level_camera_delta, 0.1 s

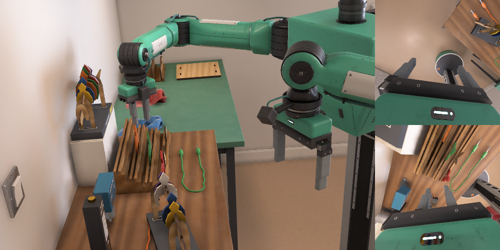R -191 604 1347, 0 100 0, 75 0 66, 34. L 180 478 780, -1 100 1, -47 -1 89, 110. Camera 852, -3 43 90, 100 7 0

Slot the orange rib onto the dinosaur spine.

R489509535500518500500 L500500500
